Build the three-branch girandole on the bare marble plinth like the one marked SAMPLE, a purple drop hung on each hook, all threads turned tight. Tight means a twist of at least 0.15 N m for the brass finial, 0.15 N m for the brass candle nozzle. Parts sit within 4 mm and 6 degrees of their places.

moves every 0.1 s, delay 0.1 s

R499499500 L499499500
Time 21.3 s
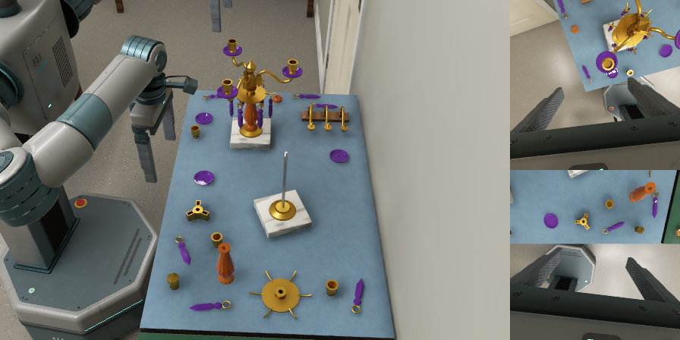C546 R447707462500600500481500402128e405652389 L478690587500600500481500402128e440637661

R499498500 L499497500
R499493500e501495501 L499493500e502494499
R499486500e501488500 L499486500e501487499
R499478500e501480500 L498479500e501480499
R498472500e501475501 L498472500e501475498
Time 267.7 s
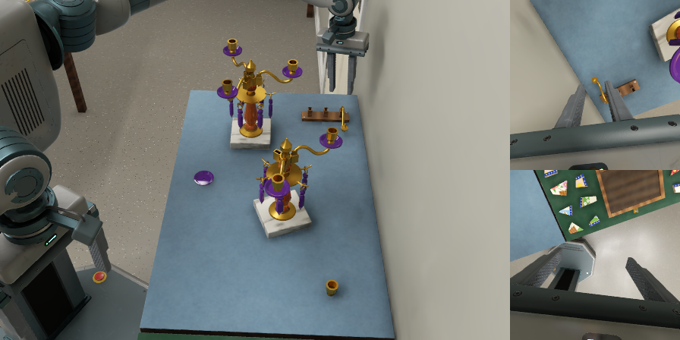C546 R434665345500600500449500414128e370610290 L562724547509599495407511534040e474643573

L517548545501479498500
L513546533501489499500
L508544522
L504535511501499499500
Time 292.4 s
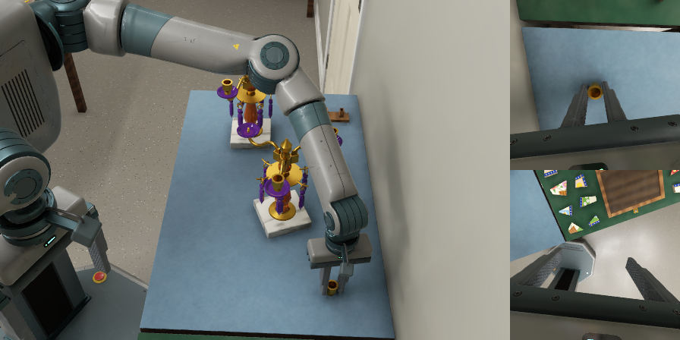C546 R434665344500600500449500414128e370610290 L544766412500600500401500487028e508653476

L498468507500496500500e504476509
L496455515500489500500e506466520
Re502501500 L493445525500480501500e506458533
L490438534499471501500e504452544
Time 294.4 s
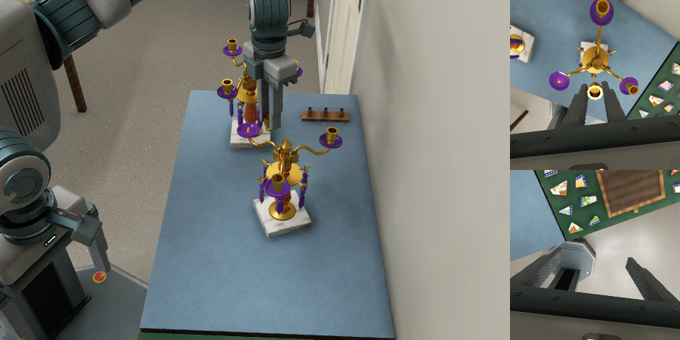C546 R434665345500600500449500414128e370610290 L506688472503600495558494419028e485614559

L472524548500470501500
L483530533501478501500
L491527518501486500500
hold
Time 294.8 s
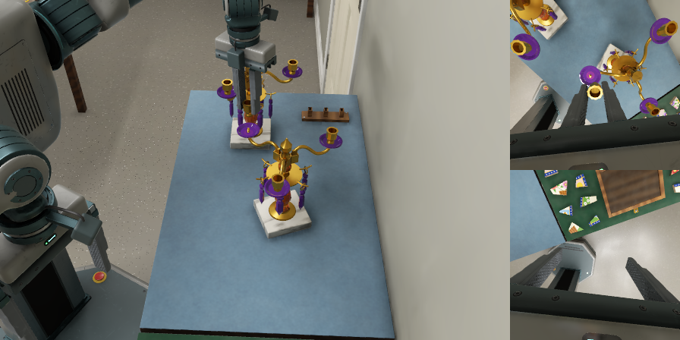C546 R434665345500600500449500414128e370610290 L496694489504600495584494446028e473628574

hold
hold
hold
hold
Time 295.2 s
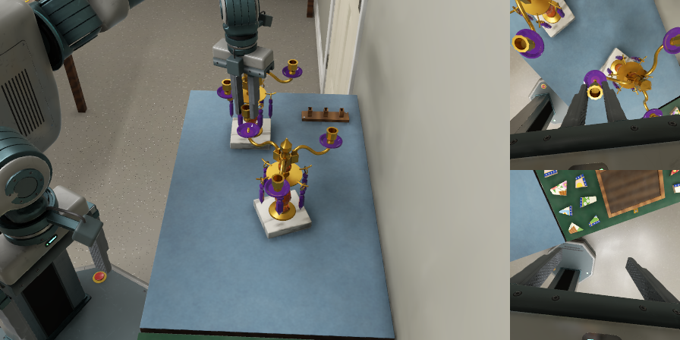C546 R434665344500600500449500414128e370610290 L495699491505600496587494451028e472630576

L499499500
hold
L499500499
hold
L499499499
hold
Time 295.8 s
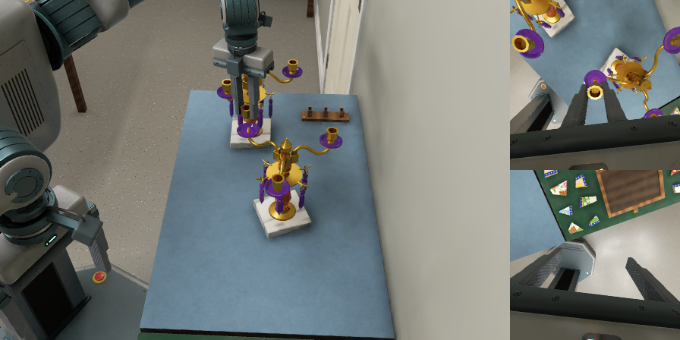C546 R434665345500600500449500414128e370610290 L495699491505600496587494451028e472630576

hold
L500504500
L501510500500499500500
L501514500
L500513500
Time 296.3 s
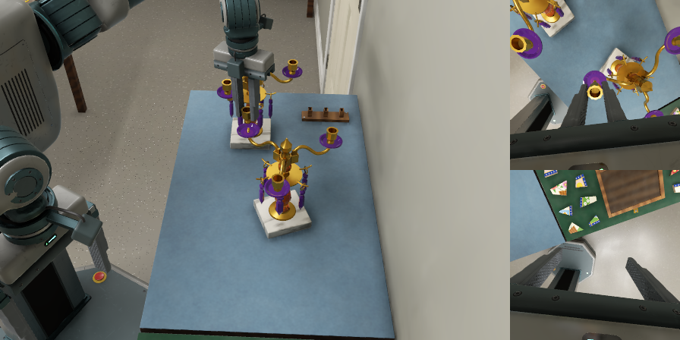C546 R434665345500600500449500414128e370610290 L496701490505600496587494451028e472630575

L499512500
L499510500
L499510500
L499508500
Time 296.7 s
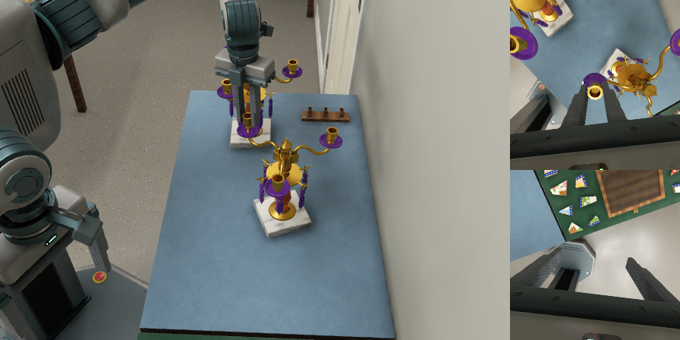C546 R434665345500600500449500414128e370610290 L496705490505600496587494452028e472631575

L499505500
L499502500
hold
hold
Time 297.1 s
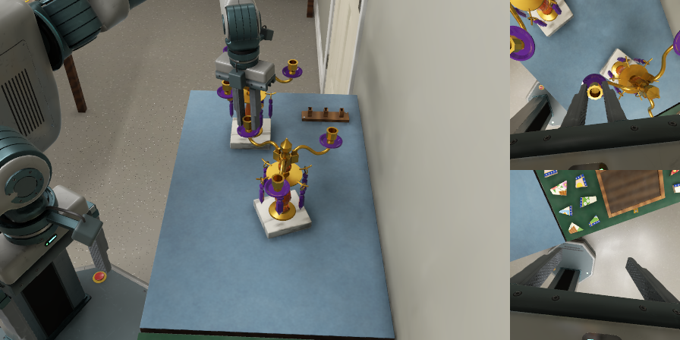C546 R434665345500600500449500414128e370610290 L496707490505600496587494452028e472632575

hold
L499499500501523499500
L499499500502546498500
L499499500503565497500
L499499500504571497500
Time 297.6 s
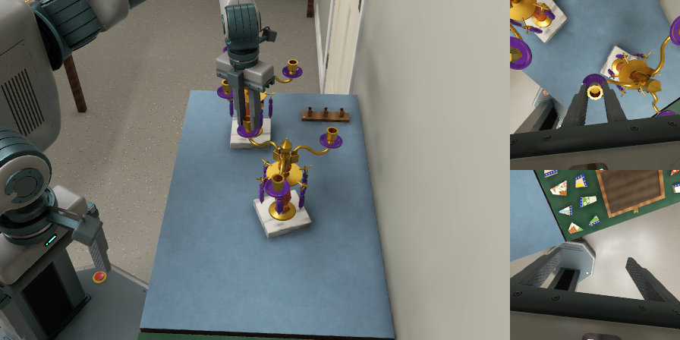C546 R434665345500600500449500414128e370610290 L496707490505600496576494435028e472632575

L499499500504573497500
L498499500504573497500
L498499500504573497500
L498500500504573497500
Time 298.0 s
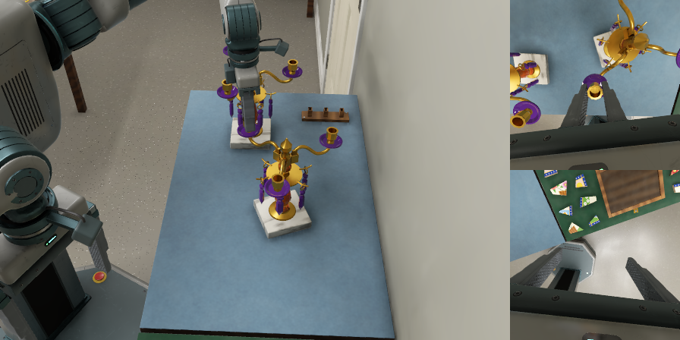C546 R434665345500600500449500414128e370610290 L496707490505600495505495400028e472633576

L498499500504573497500e502495497
L498499500504573497500
L498499500504573497500
L499499500504573497500
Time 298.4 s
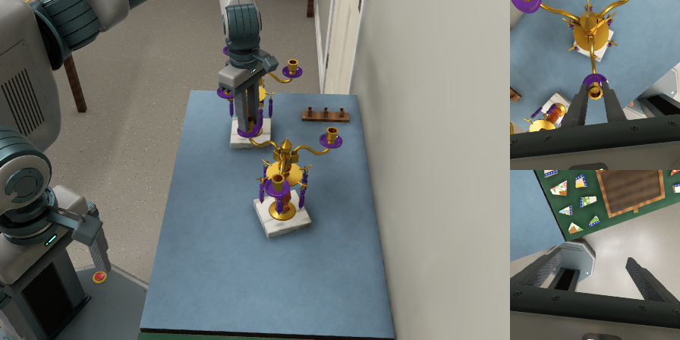C546 R434665345500600500449500414128e370610290 L496707490505600495429500429028e472632575

L499499500504573496500
L499499500504573497500
L498499500503573497500
L498499500503573497500
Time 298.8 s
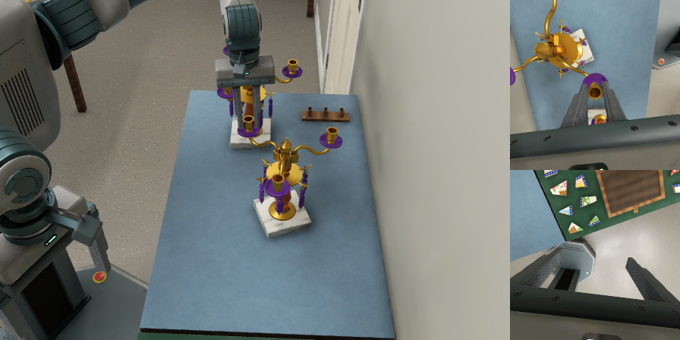C546 R434665345500600500449500414128e370610290 L496707490505600496400505505028e472633575

L498499500503573497500e500498499
L499499500503573496500
L499499500504573497500
L499499500504573497500
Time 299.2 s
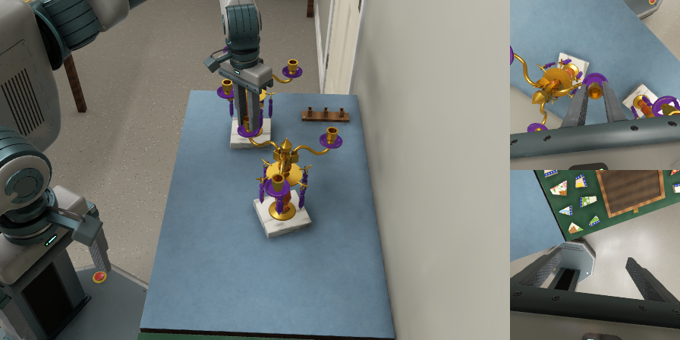C546 R434665345500600500449500414128e370610290 L496707490504600496436506577028e472633575

L499499500504574497500
L499500500503574496500e500497498
L499500500503573496500
L499499500503573497500
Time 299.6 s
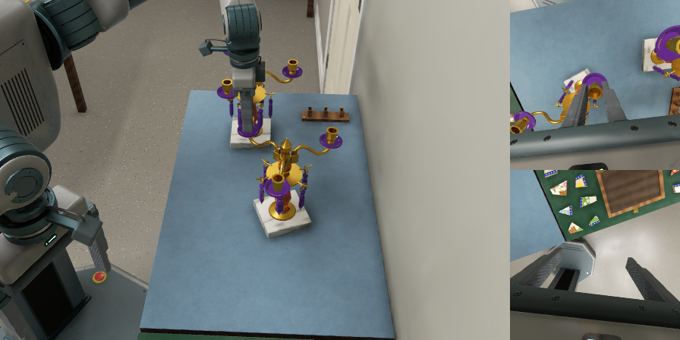C546 R434665345500600500449500414128e370610290 L496707490504600496515503599028e472633575

L499499500504572497500
L499499500503555498500
L499499500502532498500
hold
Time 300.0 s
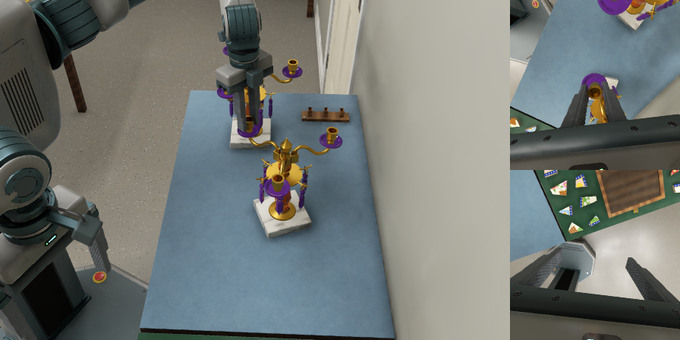C546 R434665345500600500449500414128e370610290 L496707490504600496581499559028e472632575

hold
hold
hold
L499499499498477501512
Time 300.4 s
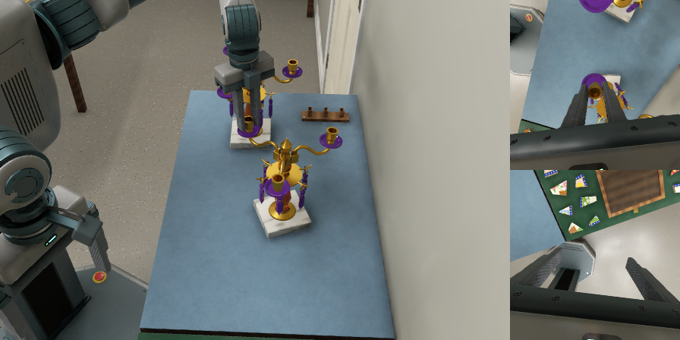C546 R434665345500600500449500414128e370610290 L496707490505600496587498550028e472632575

L499499499497453502500
L499499500496433503500
L499499500496427503500e501497497
L499499500497425503500
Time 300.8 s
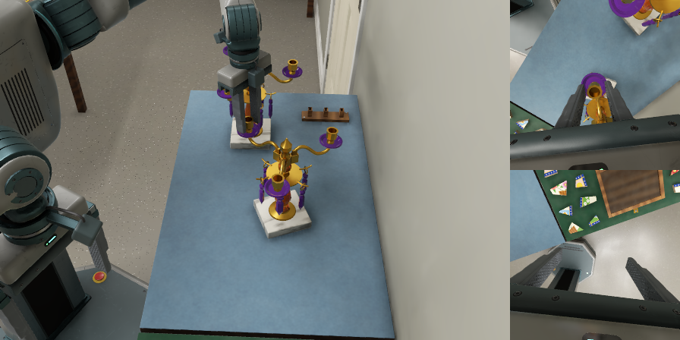C546 R434665345500600500449500414128e370610290 L496707490505600496560501580040e472633575

L499499500497425503500
L498499500497424503500
L498499500496424503500
L498499500496425503500
